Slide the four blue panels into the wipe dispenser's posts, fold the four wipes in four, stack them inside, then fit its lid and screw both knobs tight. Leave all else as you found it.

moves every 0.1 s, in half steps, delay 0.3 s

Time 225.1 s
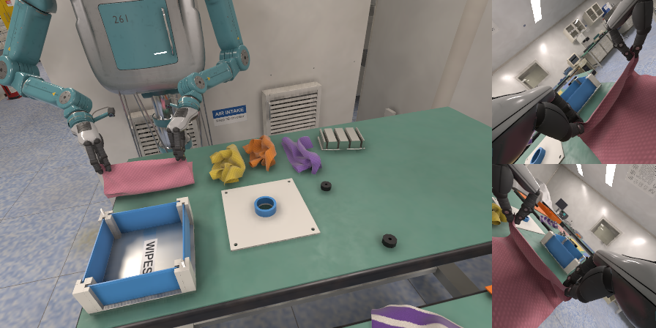C535 R391604404518593467545462419000t514541625i524548625m503547625e308552473 L442604415495592462512538592000t515461624i520450625m505453625e482566518

R494518527491500496500e502510542 L496520528490498501500
R494518527492500497500e504508541 L496520528491498499500
R494520527493500496500e509510544 L495520526493500500500
R495522526493500496500 L495520526494500501500
R495522526495500497500 L495522526494500501500
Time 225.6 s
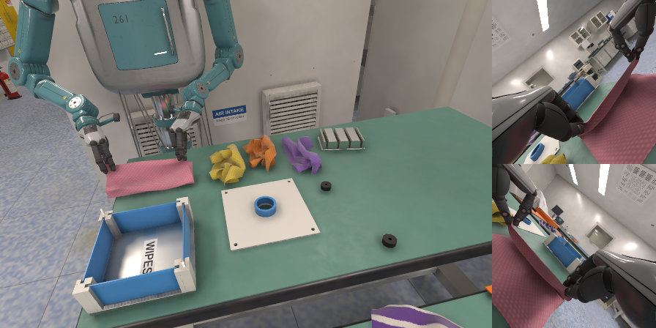C535 R389609412522589459543454422000t514541625i524548625m503547625e308555485 L441609422494589454511546588000t515461624i520450625m505453625e476566529

R495520523495500497500 L496520524493500500500
R496518521495500497500 L496518521494500501500
R497516519 L497516519496500500500
R497512515497500501500 L497512515
R499508509 L499508509
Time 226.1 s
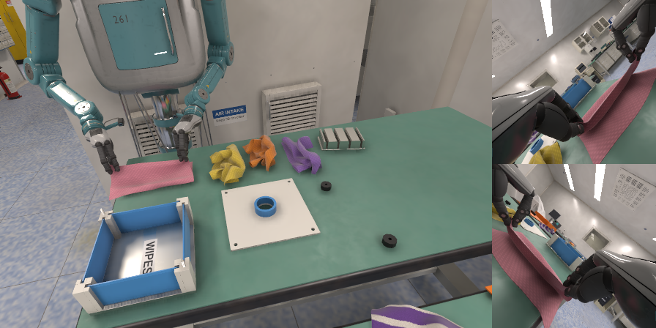C535 R388614418525586455541448425000t514541625i524548625m503547625e312558497 L440614428494586449511552585000t515461624i520450625m505453625e468564538

R500504504 L500504504499500502500
hold
hold
hold
R500500500
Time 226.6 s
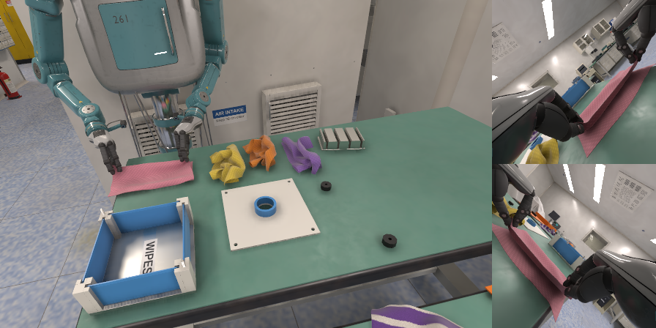C535 R387617421525585454541447426000t514541625i524548625m503547625e314559503 L439617431493585447511553584000t515462624i520450625m505453625e462563541

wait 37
R499500502 L499500502
R498500506503500499500 L497500505503500499500
R500500512 L496500509506500499500
R499500513503500502500 L497502512506500499500
R500502514505500503500 L496502514506500499500
R500502514505500503500 L494500513506500499500
R500502512506500502500 L495500511507500500500
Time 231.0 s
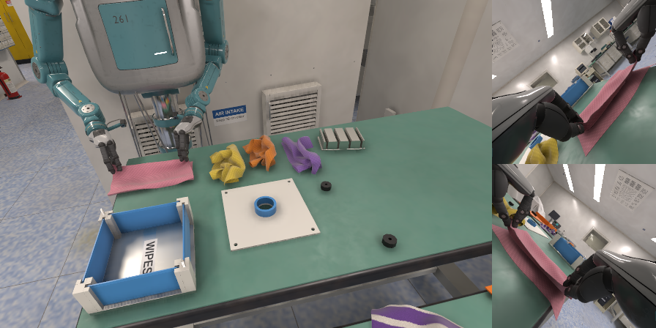C535 R387617422525585455541448425000t514541625i524548625m503547625e314558503 L439617432494586449511551585000t515461624i520450625m505453625e463563542

R501502510508500503500 L496502507507500500500
R500504504508500505500 L499504502510500499500e526504489
R500506500510500507500 L500508500513500499500
R502508497513500506500 L499508497514500497500
R502508494513500506500 L499508494514500497500
